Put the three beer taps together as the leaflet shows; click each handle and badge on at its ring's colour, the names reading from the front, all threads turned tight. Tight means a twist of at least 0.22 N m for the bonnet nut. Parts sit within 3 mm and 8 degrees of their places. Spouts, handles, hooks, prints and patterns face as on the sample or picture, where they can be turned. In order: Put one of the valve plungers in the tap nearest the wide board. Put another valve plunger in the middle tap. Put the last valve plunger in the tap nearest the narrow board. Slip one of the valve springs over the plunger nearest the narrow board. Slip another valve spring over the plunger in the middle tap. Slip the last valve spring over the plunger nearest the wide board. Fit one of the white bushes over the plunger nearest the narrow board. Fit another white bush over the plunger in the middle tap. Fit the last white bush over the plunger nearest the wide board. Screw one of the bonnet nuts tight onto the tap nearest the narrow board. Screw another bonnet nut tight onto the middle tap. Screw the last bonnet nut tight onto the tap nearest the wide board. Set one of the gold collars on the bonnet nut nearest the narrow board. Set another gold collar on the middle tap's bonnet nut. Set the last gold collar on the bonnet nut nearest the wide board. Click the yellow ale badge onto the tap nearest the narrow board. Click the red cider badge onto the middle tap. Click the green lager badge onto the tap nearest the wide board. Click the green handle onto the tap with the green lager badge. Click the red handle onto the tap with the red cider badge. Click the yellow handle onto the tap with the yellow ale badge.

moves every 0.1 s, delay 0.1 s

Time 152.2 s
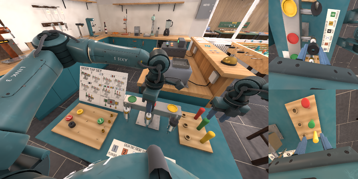C540 R603601315500600500595500470045e629526247 L517579318500600500457500410036e442518322 E511540

L500513500
L500508500
L500505500
L500504500
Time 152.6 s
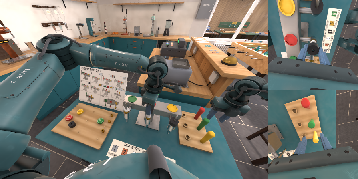C540 R603601315500600500595500470045e629526247 L517583318500600500457500410036e443519322 E511540

L500502500
L500501500
hold
hold
L500511500
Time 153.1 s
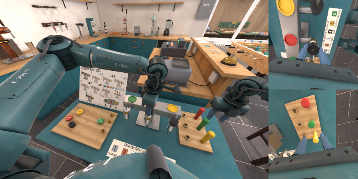C540 R603601315500600500595500470045e629526247 L517584318500600500457500410036e443520322 E511540

L500521500
L500522499
L500515500
L500508499
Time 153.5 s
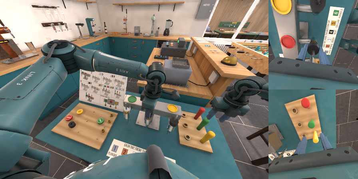C540 R603601315500600500595500470045e629526247 L517592317500600500457500410036e444524323 E511540

L500502500
hold
hold
L500500500499523500500
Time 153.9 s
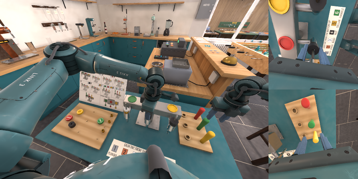C540 R603601315500600500595500470045e629526247 L517593317500600500457500410036e444524323 E511540

L500500500500545500500
L500500500500555500500
L500500500500556500500
L500500501500555499500
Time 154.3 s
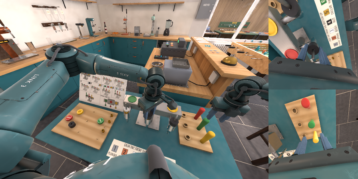C540 R603601315500600500595500470045e629526247 L517593317500600500408500462036e443527323 E511540

L500500501500555499500
L500500501500556499500e500501500
L500500501500557499500
L501500501500557499500
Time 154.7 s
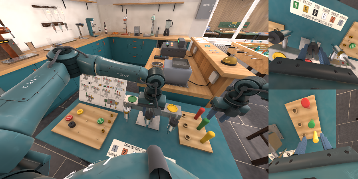C540 R603601315500600500595500470045e629526247 L517593317499600500409499542036e443528324 E511540

L501500500500555499500
L501500500499555499500
L501500500499556499500
L501500500499556498500
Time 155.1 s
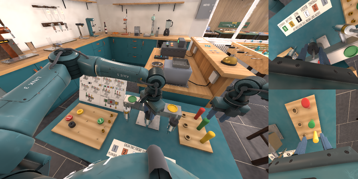C540 R603601315500600500595500470045e629525247 L517593317499600501468499595036e444529324 E511540

L501500500499556499500
L501500500499556499500e499501500
L501500500499556499500
L501500500499556499500
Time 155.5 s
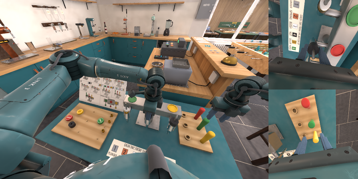C540 R603601315500600500595500470045e629526247 L517593318499600501548499588036e443530324 E511540

L501500500499556499500
L501500500499555499500
L501500500499555499500
L501500500499555500500
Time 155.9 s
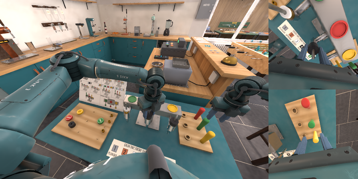C540 R603601315500600500595500470045e629526247 L517593318500600501597500525036e443532324 E511540

L501500500499556500500e501499500
L500500500499557499500
L500500500499556499500
L500500500499556500500
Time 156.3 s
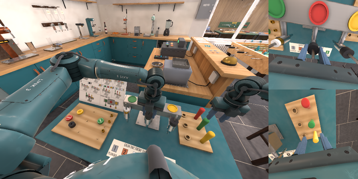C540 R603601315500600500595500470045e629526247 L517593318500600501589500454036e443532324 E511540

L500500500499555499500
L500500500499556499500
L500500500499553499500
L500500500499533499500
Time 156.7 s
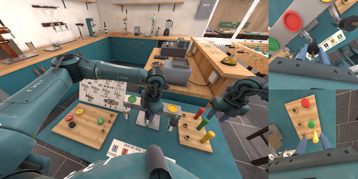C540 R603601315500600500595500470045e629526247 L517593318500600501519501402036e443534324 E511540

L500500500499513500500
hold
hold
L500500500499500500511
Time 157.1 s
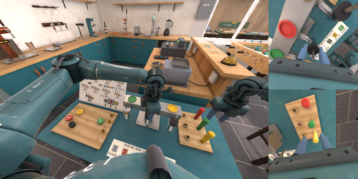C540 R603601315500600500595500470045e629526247 L517593318500600501508501400036e443534324 E511540

hold
hold
hold
L500500500500496500500
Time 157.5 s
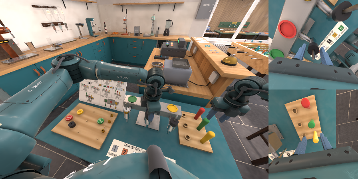C540 R603601315500600500595500470045e629526247 L517593318500600500508500400047e443534324 E511540

L500500500500478500500
L500500500500458500500e499497500
L500500499500449500500
L500500500500447500500
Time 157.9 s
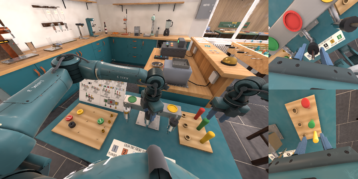C540 R603601315500600500595500470045e629526247 L517594317500600500555500417047e443534324 E511540

L500500500500447500500
L500500500499447501500
L500500500499447501500e500497500
L500500500500447500500
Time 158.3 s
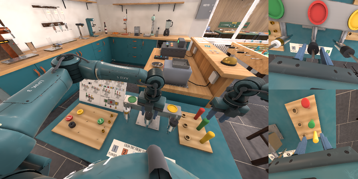C540 R603601315500600500595500470045e629526248 L517594317500600499598500480047e443533324 E511540

L500500500500447500500
L500500500500447501500
L500500500500447501500
L500500500500447500500e500494499
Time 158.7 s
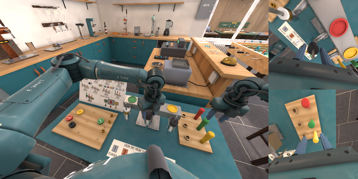C540 R603602315500600500595500470045e629526248 L517594317500600500583500555047e443533324 E511540

Re500500499 L500500500500447500500
L500499500500446501500
L500499500500447501500
L500501500500447500500
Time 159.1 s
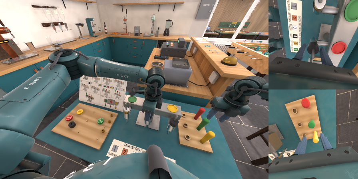C540 R603601315500600500595500470045e629525248 L517593317500600500520500598047e443529324 E511540

L500500500500447500500
L500500500500447500500
L500500500500447500500
L500500500500447501500
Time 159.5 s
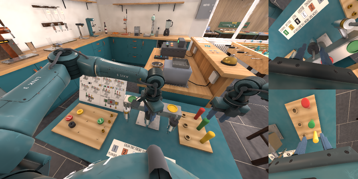C540 R603601315500600500595500470045e629525248 L517593317500600500444500583047e443529324 E511540

L500500500500447501500
L500500500500446500500
L500500500500447500500
L500500500499450501500
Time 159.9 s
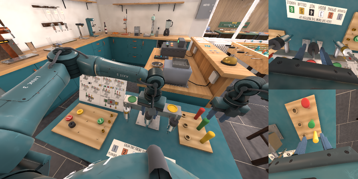C540 R603601315500600500595500470045e629525248 L517593317500600500402500520047e443528324 E511540

L500500500499468501500
L500500500500489500500
hold
L500500500500500500460
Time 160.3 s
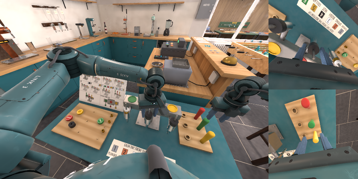C540 R603601315500600500595500470045e629525247 L517593317500600500400500492047e443528324 E511540

L500500500500500500460
L500500500500500500460
L500500500500500500463
L500500500500504500500
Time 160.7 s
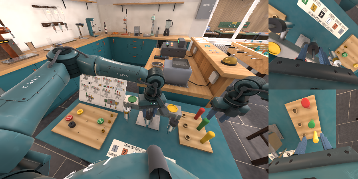C540 R603601315500600500595500470045e629525247 L517593318500600500400500491036e443528324 E511540

L500500500500522500500
L500500500500542499500
L500500500500552499500
L500500500500553499500
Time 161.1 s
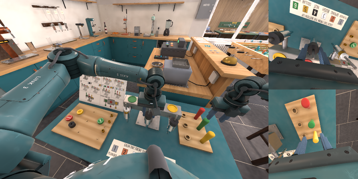C540 R603601315500600500595500470045e629525247 L517593318500600500409500541036e443529324 E511540

L500500500500554499500
L500500500500554499500e499500500
L500500500500553499500
L500500500500553499500
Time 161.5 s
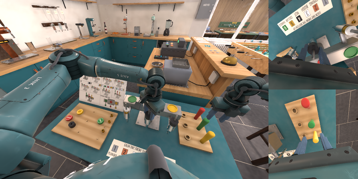C540 R603601315500600500595500470045e629525248 L517593318499600500465499594036e443529324 E511540

L500500500499553499500
L500500500499554499500
L500500500499553498500
L500500500499553499500
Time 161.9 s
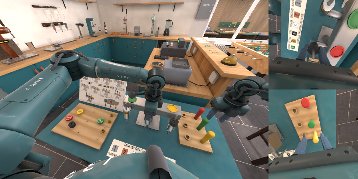C540 R603601315500600500595500470045e629525248 L517593317499600501541500591036e443531324 E511540

L500500500499553499500
L500500500499554499500
L500500500499553499500e498499500
L500500500499554499500
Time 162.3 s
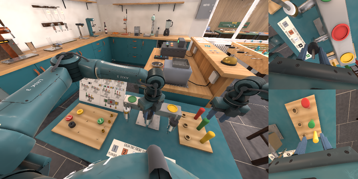C540 R603601315500600500595500470045e629525248 L517594317500600500594500535036e443532324 E511540

L500500500500553499500
L500500500500553499500
L501500500499554499500
L501500500499554499500
